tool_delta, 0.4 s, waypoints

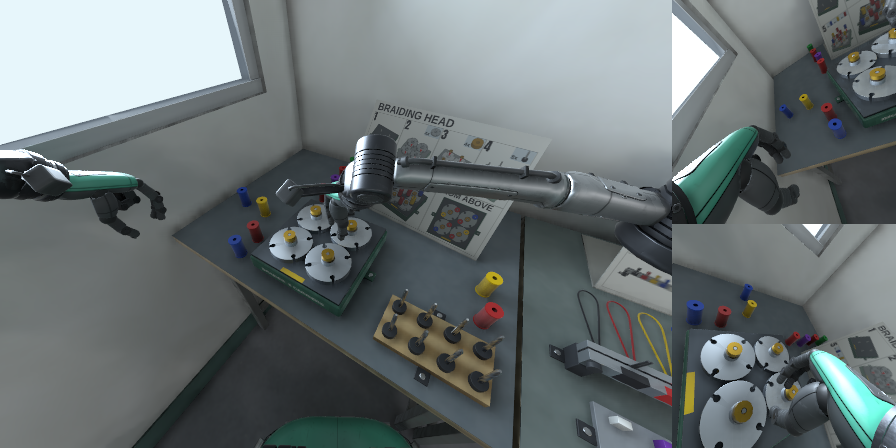R 4 338 330, 1 100 0, -26 0 97, 32, tips 15 23 124, 23 70 125, 7 70 125, -10 41 66, -22 40 59. L -381 312 318, 0 100 0, -28 0 -96, 38, tips 15 -20 124, 24 -73 125, 6 -73 126, -10 -40 66, -21 -39 60. Base. Head 1 36. Camera 469, 0 71 71, 100 0 0

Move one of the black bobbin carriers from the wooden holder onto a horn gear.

R484436494501501434499t500500500m500500500r500500500l501499501 L500500500500500500501t500500500m500500500l500500500 B500500500 E501500
